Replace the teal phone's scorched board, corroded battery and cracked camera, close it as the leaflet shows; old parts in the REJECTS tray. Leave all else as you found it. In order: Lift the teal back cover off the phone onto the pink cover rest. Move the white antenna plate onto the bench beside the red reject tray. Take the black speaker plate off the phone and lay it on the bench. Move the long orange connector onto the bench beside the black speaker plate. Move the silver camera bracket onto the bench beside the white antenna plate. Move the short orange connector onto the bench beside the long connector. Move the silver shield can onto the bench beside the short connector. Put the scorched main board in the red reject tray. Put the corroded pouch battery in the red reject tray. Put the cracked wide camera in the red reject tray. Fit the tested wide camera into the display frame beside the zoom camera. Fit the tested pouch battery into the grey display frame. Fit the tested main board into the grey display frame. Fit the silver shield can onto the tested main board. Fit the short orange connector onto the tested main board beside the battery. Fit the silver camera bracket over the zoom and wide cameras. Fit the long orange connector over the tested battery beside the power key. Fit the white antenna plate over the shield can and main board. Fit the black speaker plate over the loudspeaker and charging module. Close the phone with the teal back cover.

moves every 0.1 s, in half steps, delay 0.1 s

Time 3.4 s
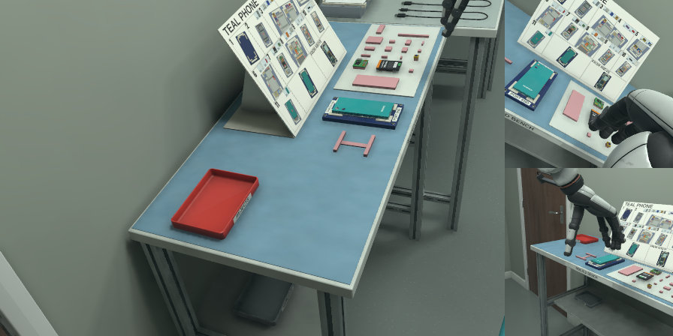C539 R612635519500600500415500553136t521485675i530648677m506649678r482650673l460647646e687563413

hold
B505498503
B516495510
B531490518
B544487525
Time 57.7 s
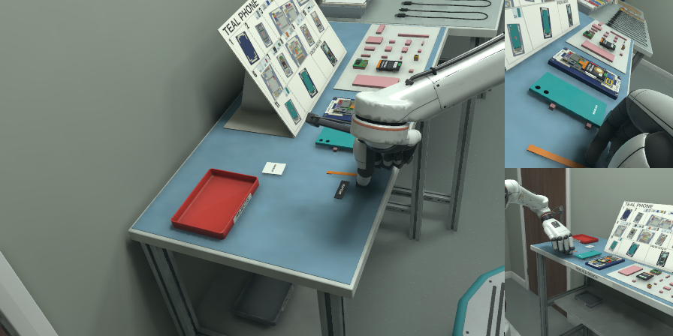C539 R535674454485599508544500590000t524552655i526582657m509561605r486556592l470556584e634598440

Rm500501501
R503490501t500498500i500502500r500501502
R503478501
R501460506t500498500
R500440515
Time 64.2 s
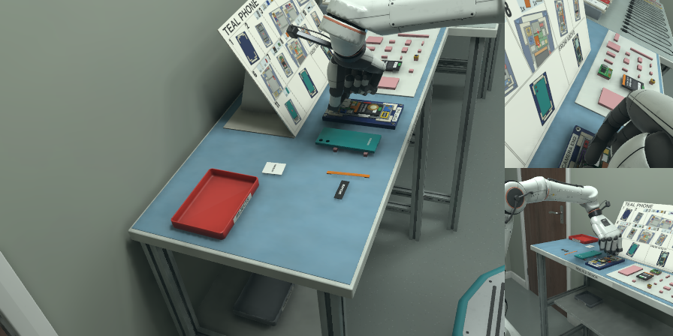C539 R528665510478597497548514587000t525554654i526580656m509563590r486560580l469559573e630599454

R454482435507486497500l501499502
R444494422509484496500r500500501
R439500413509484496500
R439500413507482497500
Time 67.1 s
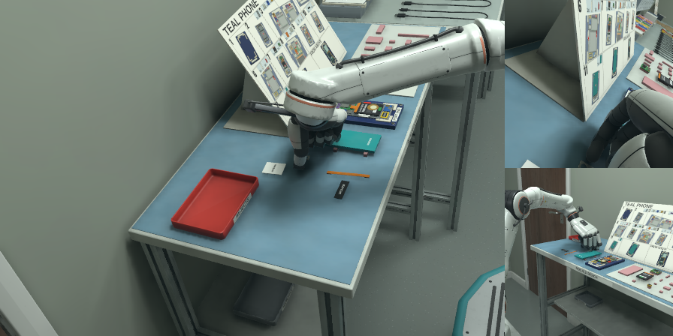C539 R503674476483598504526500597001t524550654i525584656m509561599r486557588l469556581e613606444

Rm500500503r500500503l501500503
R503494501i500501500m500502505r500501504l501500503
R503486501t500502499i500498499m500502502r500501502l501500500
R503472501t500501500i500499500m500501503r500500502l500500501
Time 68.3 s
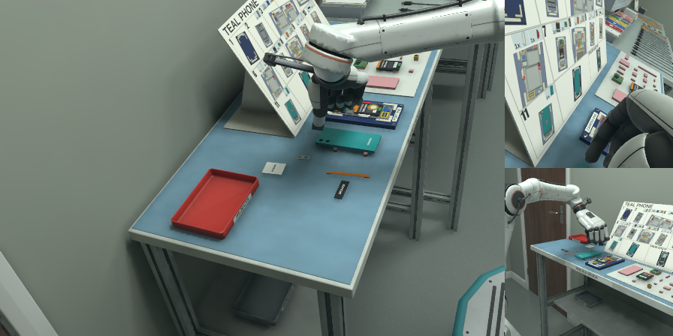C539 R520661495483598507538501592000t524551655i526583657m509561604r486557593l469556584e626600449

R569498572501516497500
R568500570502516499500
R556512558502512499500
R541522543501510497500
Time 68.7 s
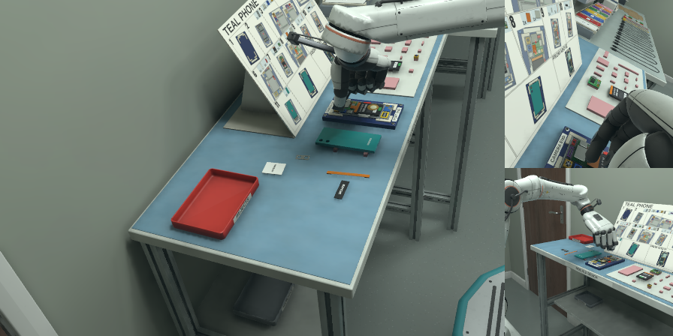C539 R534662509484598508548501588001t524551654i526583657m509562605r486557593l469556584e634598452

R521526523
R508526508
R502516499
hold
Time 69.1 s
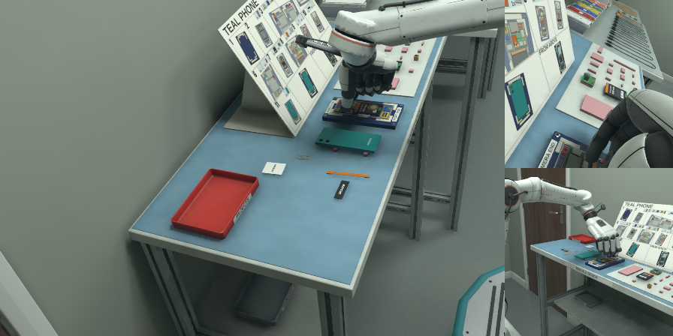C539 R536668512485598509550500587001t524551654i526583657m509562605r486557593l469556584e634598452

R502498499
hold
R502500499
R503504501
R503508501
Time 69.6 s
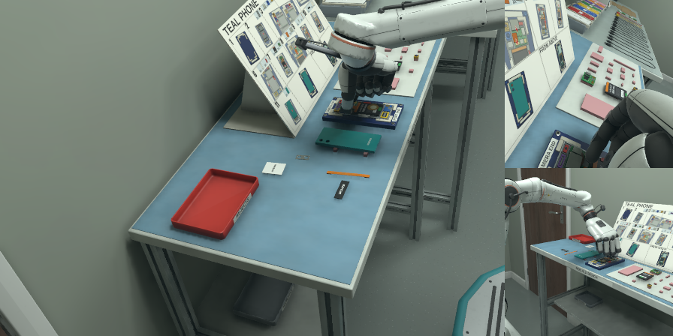C539 R536668512485598509550500587001t524551654i526583657m509562605r486557593l469556584e634598452

R503508501
R502506499
hold
R502500499
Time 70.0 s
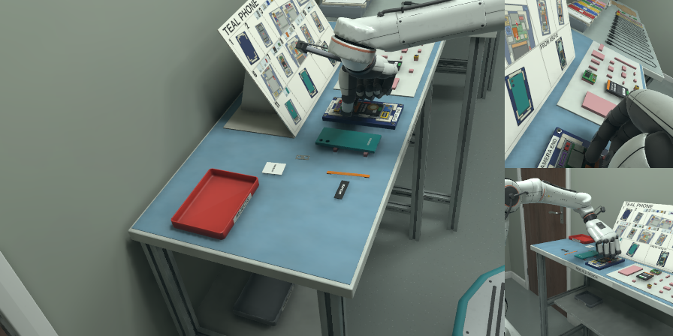C539 R537670512485598509550500587001t524551654i526583657m509562605r486557593l469556584e634598452

R503500501
hold
hold
hold
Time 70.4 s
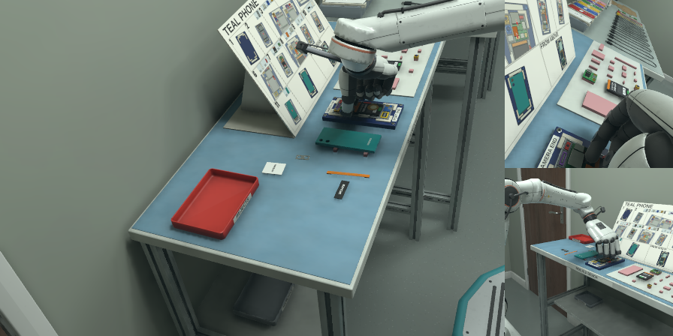C539 R537670512485598509550500587001t524551654i526583657m509562605r486557593l469556584e634598452

hold
Rt500505500i501494499
hold
R500500500
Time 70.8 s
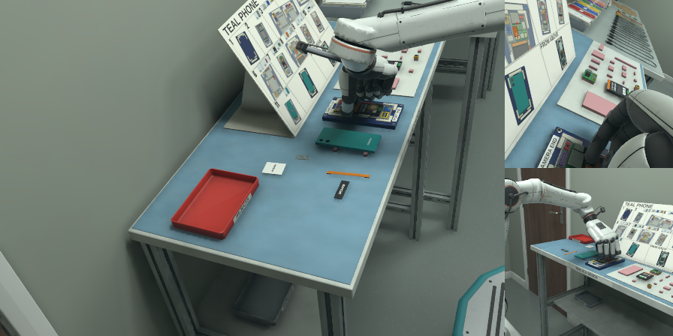C539 R537670512485598509550500587000t524553655i526580657m509562605r486557593l469556584e634598452

Rt500501499i500498499
Rt501506497i501493496m500500497r500501497l501500498
Rt502511494i502488493m500499495r500500496l501501496
Rt502513493i502487492r500500496
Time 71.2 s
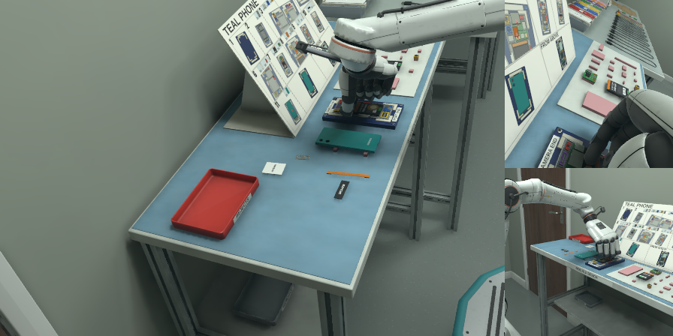C539 R536670512485598509550500587000t524553655i526580657m509562602r486557591l470556582e634598452

Ri502486492m500500495r500500496l501501496
R503500501496500502500m500500495r500500496l501501497
R503498501494500505500r500500496l501501497
R503498501492500506500m500500496r499501496l500501497
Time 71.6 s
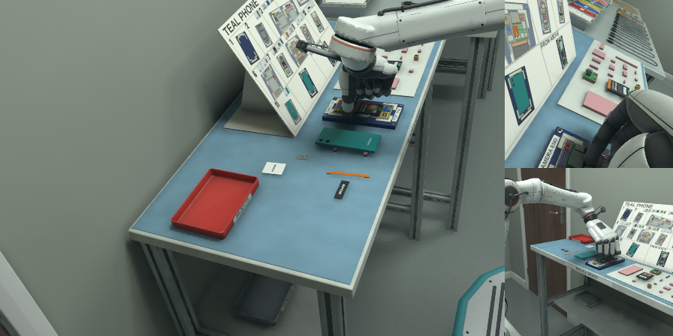C539 R536670512484598507550502587000t524553655i526580657m509562596r486557586l470557578e635597452

R503498501490500507500m500500496r499501496l500500497
R503496501490500507500m500500496r499501496l500501497
R503496501492500506500m500501496r500501497l500501497
R503496501492500506500
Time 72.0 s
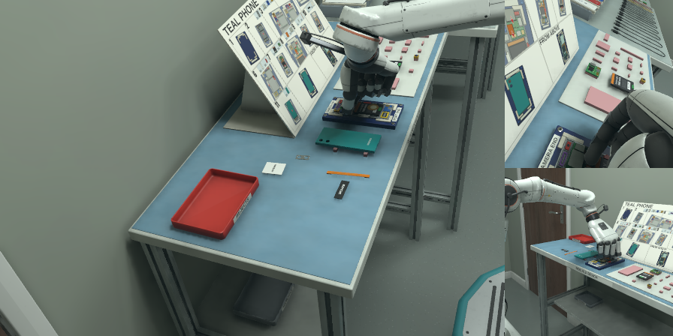C539 R536670512479598499549511586000t524552655i526580657m509562592r486558582l469559574e636597453

R503496501492500506500t503514493i503487493m500502498r500502498l500501498
R503496501491500504500
R503498501493500503500
R503498501495500504500t502514493m500501499r499502499
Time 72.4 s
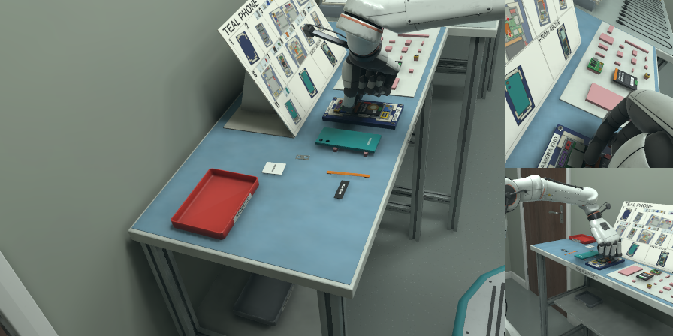C539 R536669512476597493549518585000t525552655i527579657m509564590r486560580l469560572e638597453

hold
hold
Rt502513493i501488494
R500498500t502511494i501490495
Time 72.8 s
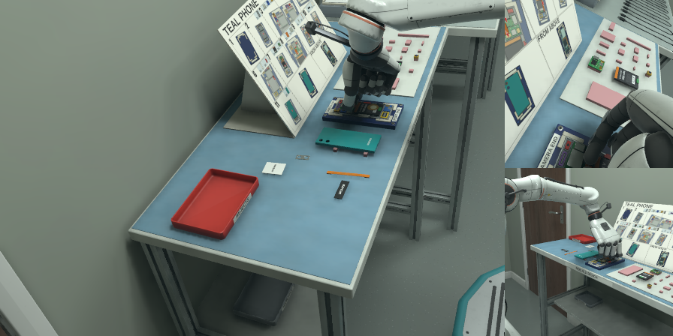C539 R536669512475597492549519585000t525553655i527579657m509565589r485561579l469560572e638597453

R500496500t501510495i500491496
R502492499t501509496i501492496
R502480499t502508496
R498470496i501493496
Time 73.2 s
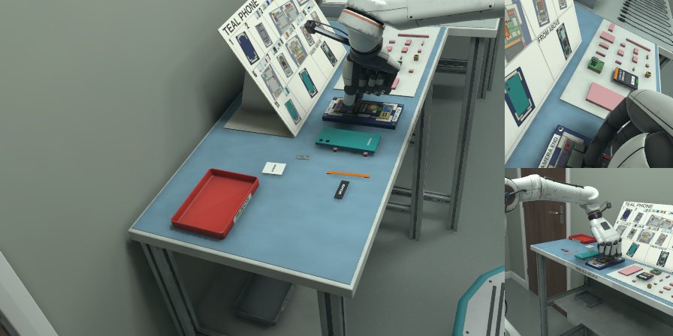C539 R536667512475597492549519585000t524553655i526580657m509564589r485561579l469560572e638597453

R488464477502496499500t501507496i501493496
R472468451505492498500
R457480427507488497500
R447494410509484496500
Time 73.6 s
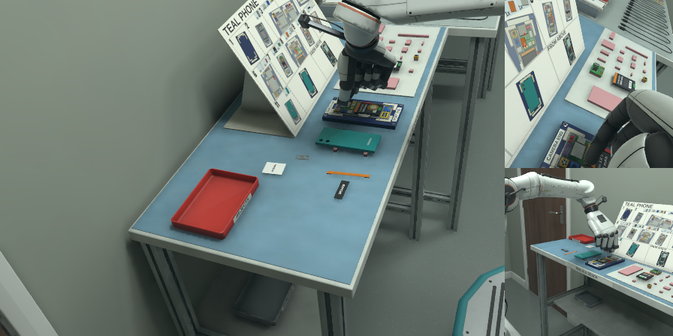C539 R531661503477597495544515588000t525552655i526580657m509565589r485561579l469560572e636597452

R444498403509482496500
R444500403509482496500i501494497
R445500406507482497500
R445500406508482499500
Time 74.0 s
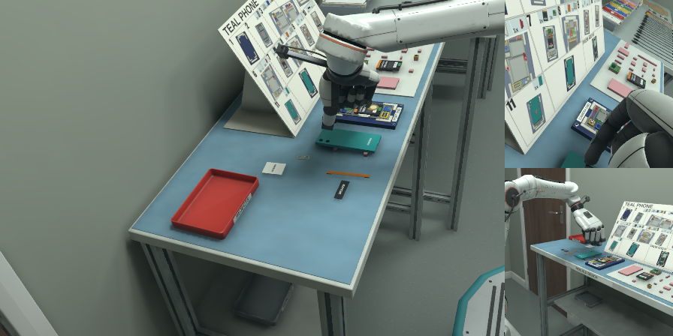C539 R518661482481598500533507594000t525552655i526580657m509565589r485561579l469560572e628600447

R442502405508482499500
R448508412507484497500
R463534436504488498500
R479558463501492502500
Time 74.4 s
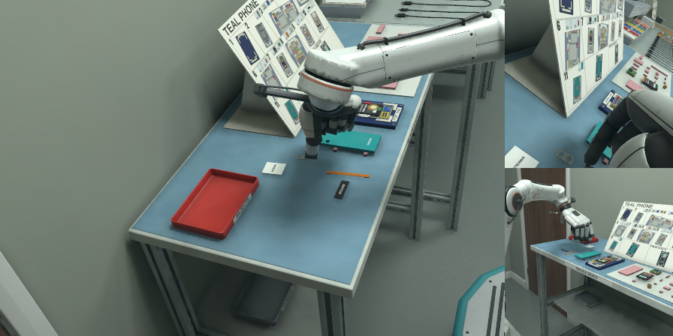C539 R507664464484599504522500597000t525552655i526580657m509564589r485561579l469560572e618604441

R492556488
R502538499
R505520502498500501500
R503508503
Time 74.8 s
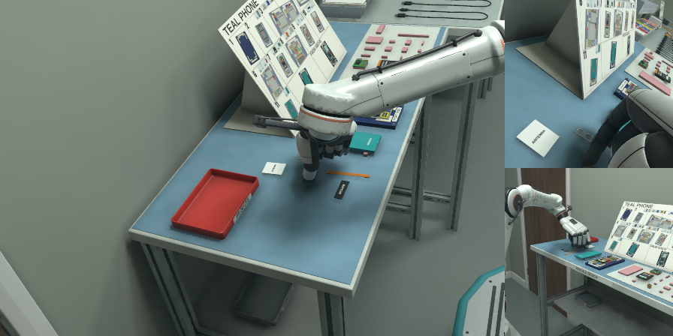C539 R506674462483598504521500598000t525552655i526580657m509564589r485561579l469560572e617604440

hold
R503500501
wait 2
Rt500505498i501495498
Rt500502499i500498499
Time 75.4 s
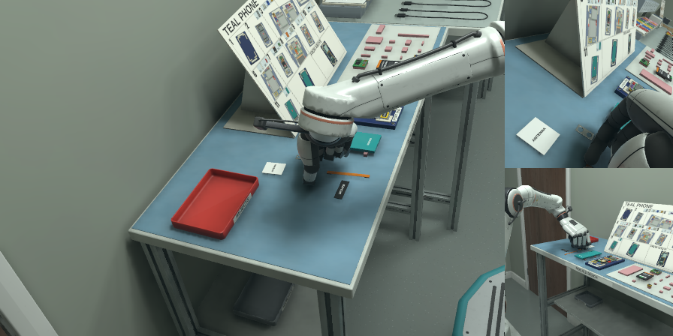C539 R506674462483598504521500598000t525552655i526580657m509564589r485561579l469560572e617604440

Rt500499500i500501500
Rt500498500i500502500
Rt500497500i500503500
Rt500498500i500503500m500499505r500498503l501498503
Rm500498507r500498506l501497503
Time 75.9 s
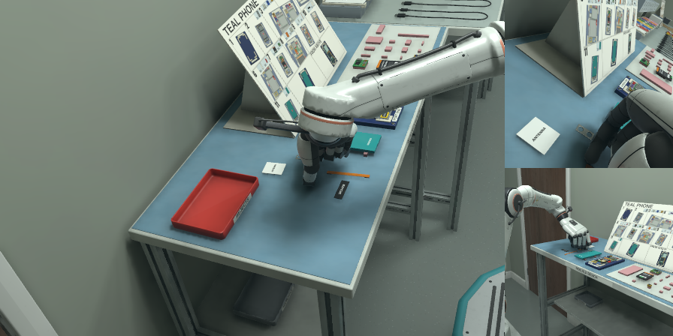C539 R506674462483598503521500598002t524550655i526582657m509564590r485560580l469559573e617604440

Rr500498505l501498503
Rm500499505l501498503
R503496501r500500502l500500502
R503494501r500500502l500500502
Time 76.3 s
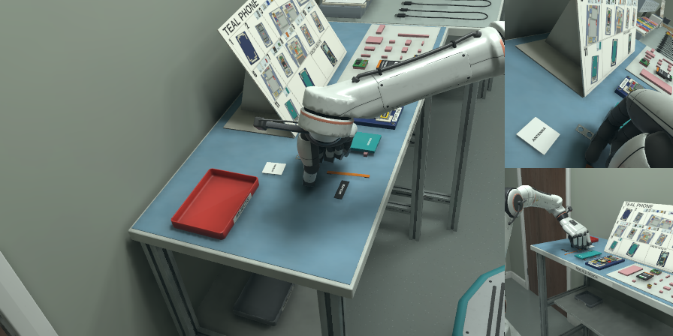C539 R506674462483598503521500598002t524550655i526583657m509562597r486558585l469556577e617604440

Rm500500503r500500503l500500504
Rm499499504r500500503l500501504
Rm499499505r500500503
Rm500500503r500500503l501500502
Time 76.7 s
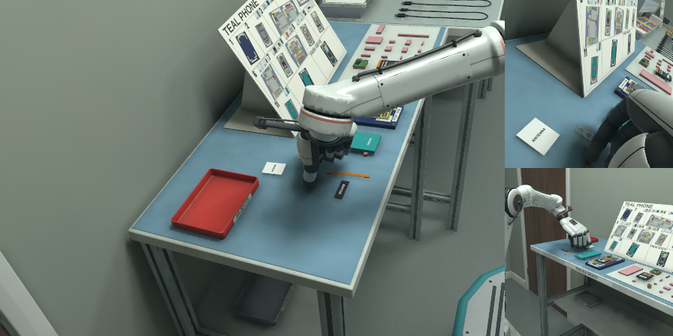C539 R506674462483598503521500598001t524550655i526584657m509561601r486559589l469557581e617604440

R503496503t500498500i499502499m500500503r500500503l501500502
R503484503m500501503
R503470503t500498500r500499502l501499502
R504450505500498500500i500501500r500499502
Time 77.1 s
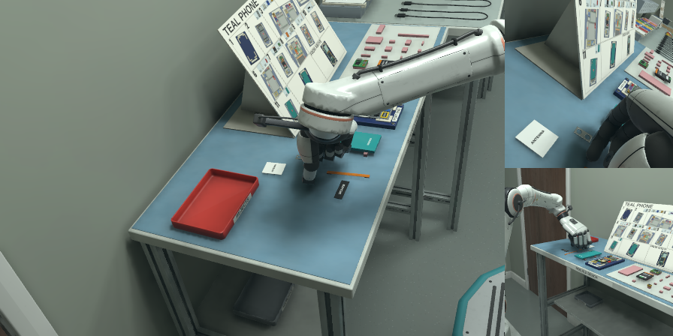C539 R506671462483598504521500598004t524548655i525586656m509562605r486558592l469557583e618604441

R507438510500494500500
R514450527500482500500
R521476543500470500500
R527490551500466500500
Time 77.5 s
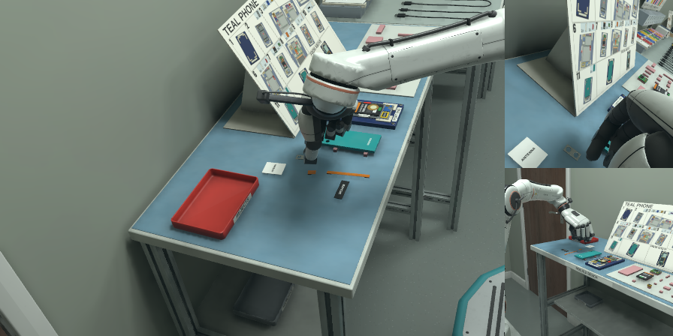C539 R509661467483599501508500600005t524548655i525586657m509562605r486558593l470556584e625601443

R530496552500466500500
R529498551499466503500
R529498551499464503500
R530498552501464502500
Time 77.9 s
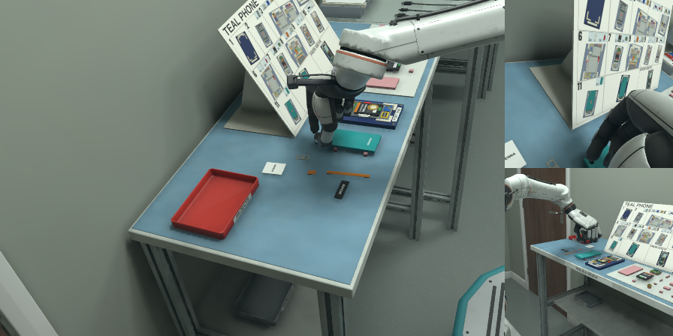C539 R514661478483599496481501598005t524548655i525586657m509562605r486558593l470556584e640596447

R527500551501466502500
R527500551500466500500
R528498553500466500500
R528498553501464502500
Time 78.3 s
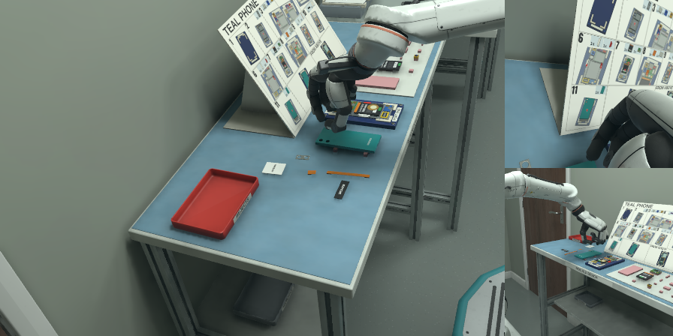C539 R520661489486599492456501590005t524548655i525586657m509562605r486558593l470556584e650594448

R527498551499464503500
R527500551499466503500
R528498553501466502500
R527500551501466502500
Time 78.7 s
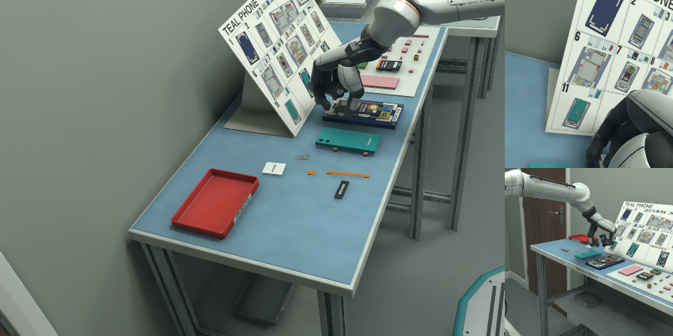C539 R525661500488599488433501574005t524548655i525586657m509562605r486558593l470556584e655594448

R525498552501466502500
R525498552498468501500
R525500550499468503500
R521514543501472502500
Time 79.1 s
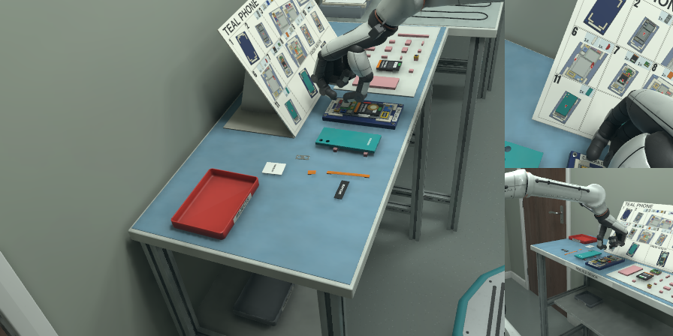C539 R531661511491598485416500554005t524548655i525586657m509562605r486558593l470556584e653594450

R516526532501478502500
R509532516500488500500
R504530505
R502516499
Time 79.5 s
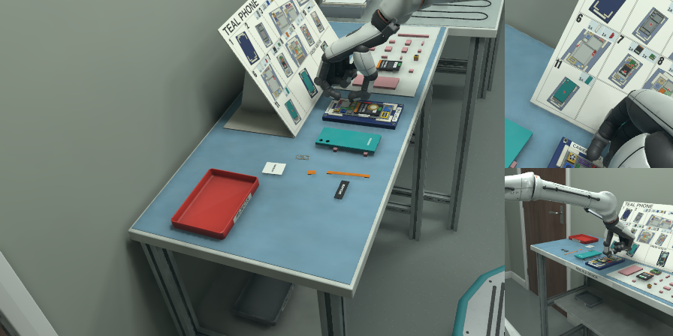C539 R533667515492598484411500545005t524548655i525586657m509562605r486558593l470556584e651594453

R502504499
hold
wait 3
R501498497
hold
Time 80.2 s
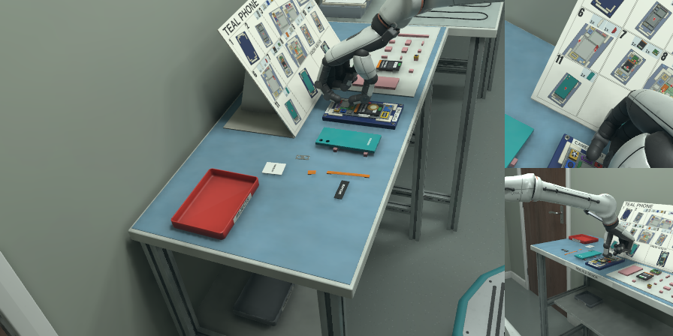C539 R533668515492598485411500545005t524548655i525586657m509562605r486558593l470556584e651594452

hold
hold
R502504499
R500508500
R500508500
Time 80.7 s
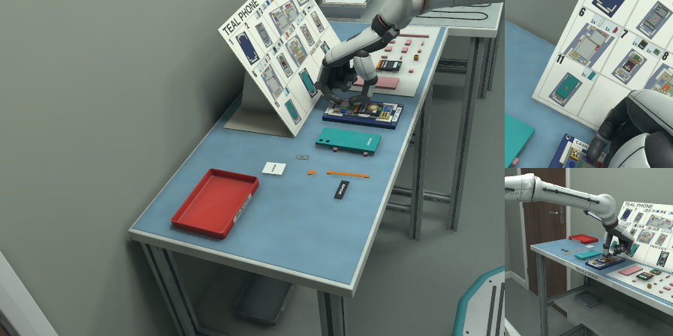C539 R532669515492598485411500545005t524548655i525586657m509562605r486558593l470556584e651594452

R502506499
R502504499
hold
R502502499
hold
Rt500499500
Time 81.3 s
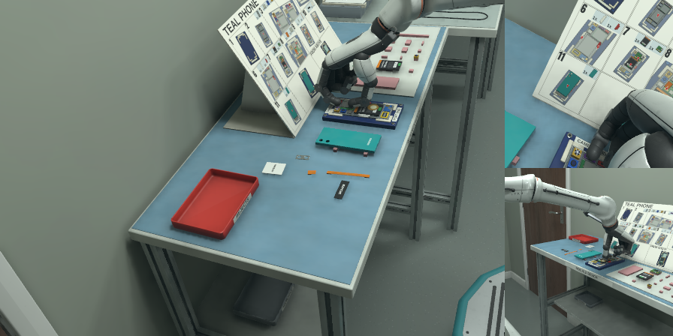C539 R532670515492599485411500545005t524547654i525586656m509562605r486558593l470556584e651594452

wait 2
Rt500502500i500497500
Rt500504500i500495500
hold
Rt500499500i499500500
Rt500505498i501495497m500500498r500500499l500500499
Rt501511495i502489494m500499495r500500496l500500496
Rt502516493i503484492l501501496
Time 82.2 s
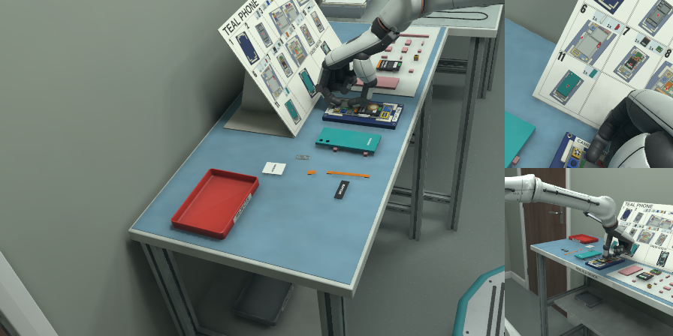C539 R532670515492598485411500545002t524549654i525584656m509562604r486558593l470556584e651594452

Rt502515493i503485492m500500495r500500496l501501496
Rt502516493i503484492m500500495r500500496l501501496
R503500501502500504500r500501496
R503500501503500507500m500500496r500501496l500501497
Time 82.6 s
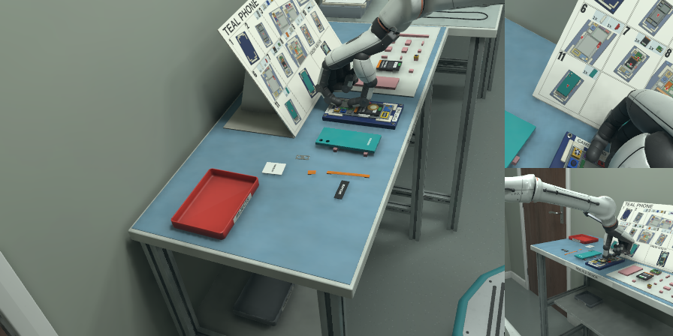C539 R532670515492598485411499545002t524549654i525584656m509562597r486557587l470557578e651594452

R504500500504500509500m500500496r500501496l500501497
R504500500504500509500
R502500499503500507500m500501496r500501496l500501497
R502502499503500507500
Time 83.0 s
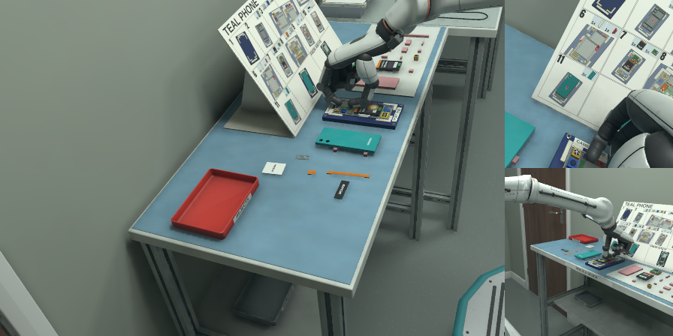C539 R533670515486598488411493545002t525550654i525584657m509561593r486558583l469558575e654594450

R502502499503500507500
R502502499502500505500m500502498r499502498l500501499
hold
hold
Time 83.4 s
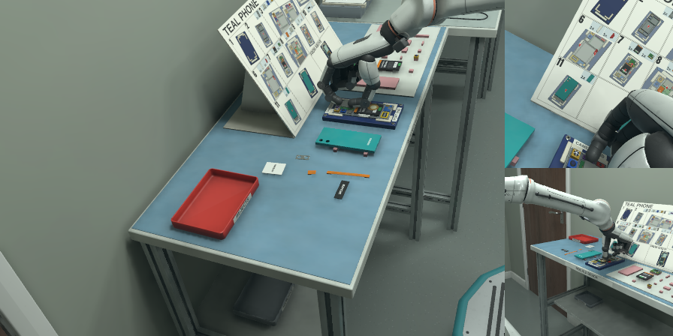C539 R532670515482598490411488545003t525550654i525584657m509564590r486560580l469559573e656594449

hold
Rt501514494i503485492
R502500499t501511495i503488493
Rt500510495i502489494
R502496499t500508496i501490495
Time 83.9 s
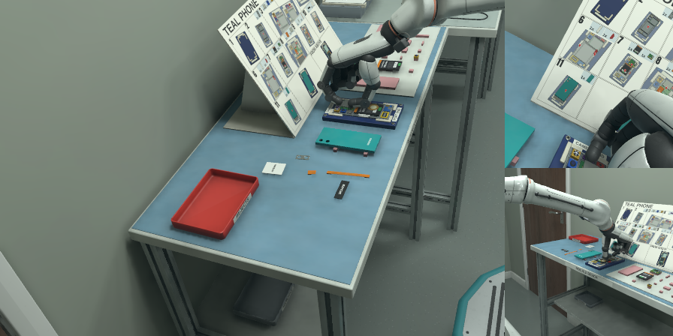C539 R532670515482598489411488545003t525550654i526584657m509564589r485561580l469560573e656594449

R500484500t500507497i501491495
R499472498i502492495
R493460485t500506497i501493496
R485458465
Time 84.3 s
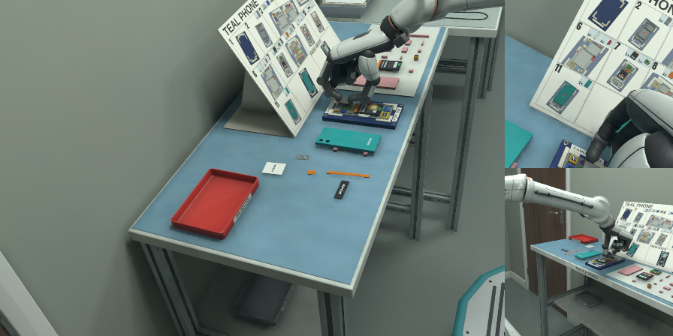C539 R532664514481598489411488545004t524549655i526583656m509564589r485561580l469560573e657594448

R473470440501500497500i501494497
R464488420498500495500
R458498409498500495500t501506497
R457500412498500496500
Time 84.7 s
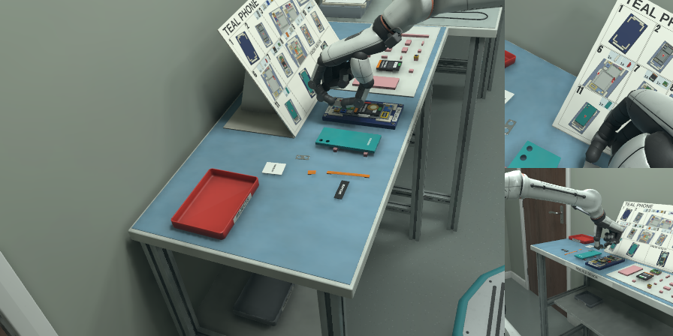C539 R524661498485598489411491545004t524549655i526583656m509564589r485561580l469560573e657594447

R458498409497500497500
R458498409497498497500i501495498
R458500409497498497500
R458500411497500497500
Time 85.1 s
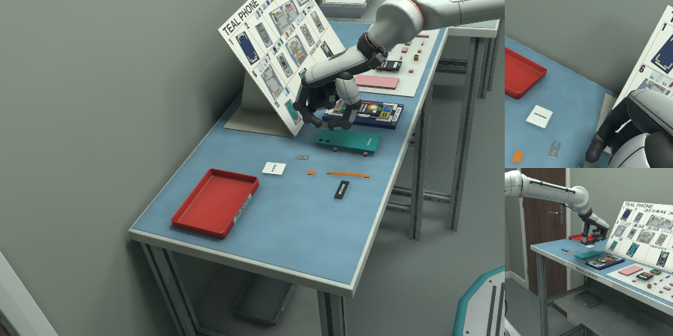C539 R515661478488598487411495545004t524549654i526583656m509564589r485561580l469560573e654594448

R458498411496500495500
R458500411
R459506413497498497500
R464514420497498497500
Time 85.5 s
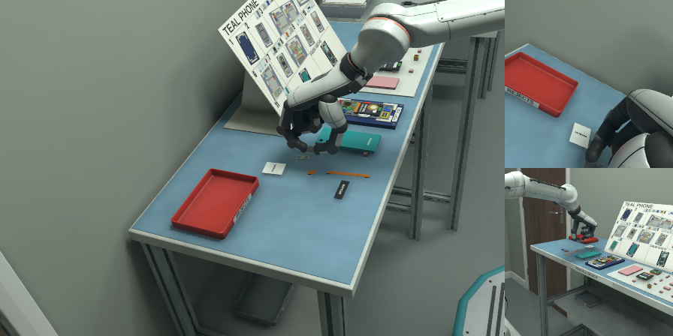C539 R506662458491599486411498545004t524549654i526583657m509564589r485561580l469560573e646595448

R477538449
R492556477498500501500
R500550496498500501500
R502532499
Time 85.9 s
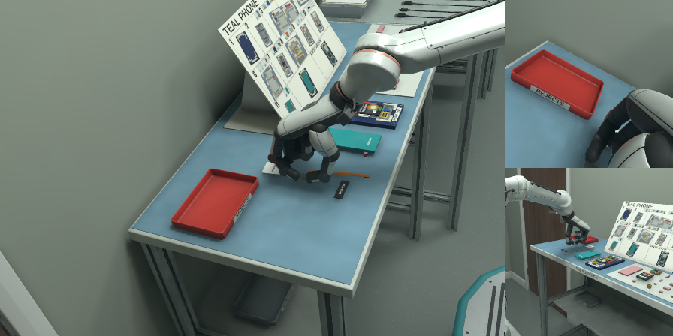C539 R502671450493599485411500545004t524549654i526583657m509564589r485561580l469560573e641596447

R503518501
R503508503
R503502503
hold
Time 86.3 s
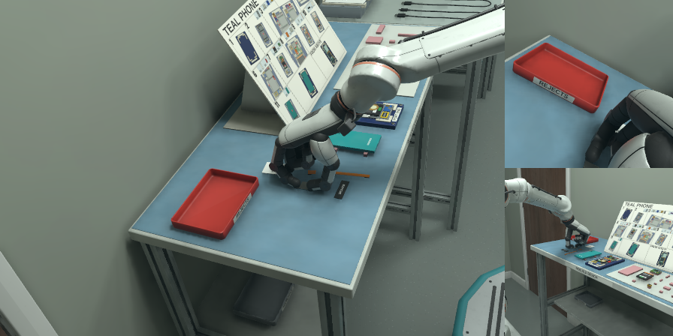C539 R502674451492599485411500545004t524549654i526583657m509564589r485561580l469560573e641596447

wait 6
Rt500503499i500497499
Rt500501500i500499500
Rt500499500i500501500
Rt500498500i500502500
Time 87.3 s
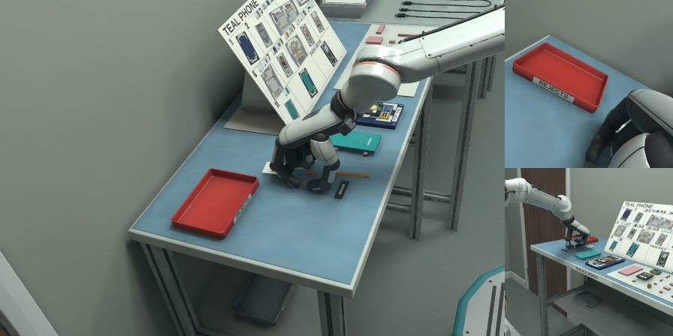C539 R502674451492598485411500545004t524549655i526583657m509564589r485561580l469560573e641596447

hold
Rt500499500i500502500m500498506r500500504l501497503
hold
R503496503m500499505r500499502l501498503
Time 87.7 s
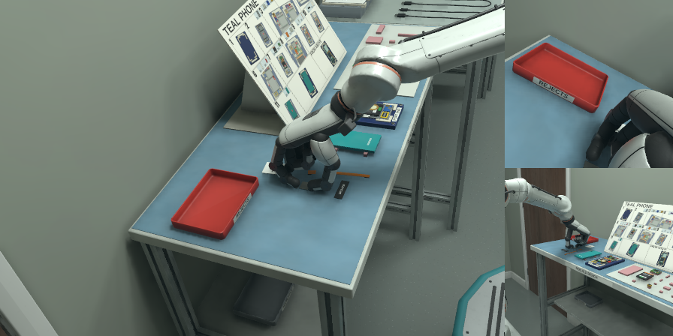C539 R502674451492598485411500545006t524547654i526586657m509562594r486560583l469557575e641596447

R503494503r500499502l500500502
Rm500500503r500498504l501500502
Rm500499506r500498506l501498504
Rm500499508r500498507l502497504
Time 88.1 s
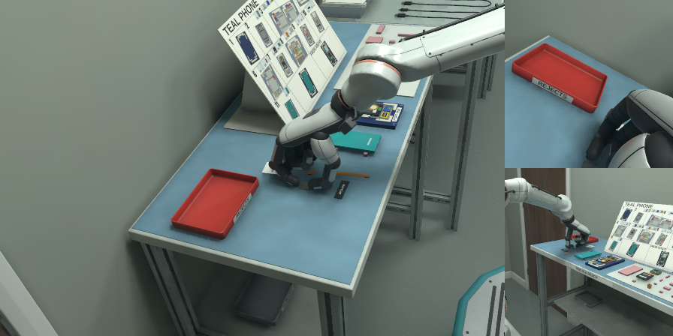C539 R502674451492598485411500545006t524547654i526586657m509562598r486558587l469557578e641596447

Rm500500507r500499506l501498504
R500492500t501501500i500499500m500500505r500500505l500500505
R502480499t501503499i500496499m500500501r500500501l500501502
R503460503t500501500i500499500m500500501r500500501l500501502
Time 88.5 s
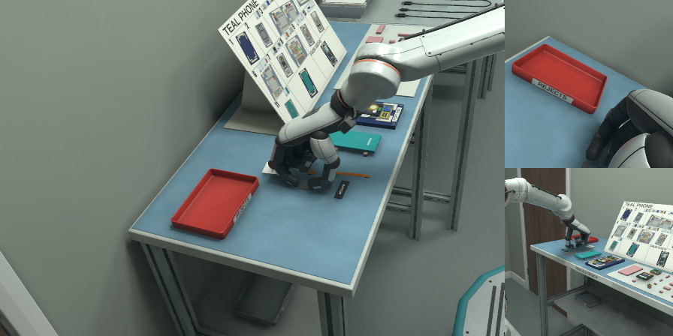C539 R502672451492598485411500545004t525548654i526585657m509562605r486557593l469555583e642596447

R506440508t500503499i500497499m500500499r500500499l501501500
R516440530t500499500i500499500m500500501r500500501l501500501
R530462563500502500500t500502500i500497499m500500499r500500499l501500500
R541482587t500499501i500501500m500500501r500500501l500500501
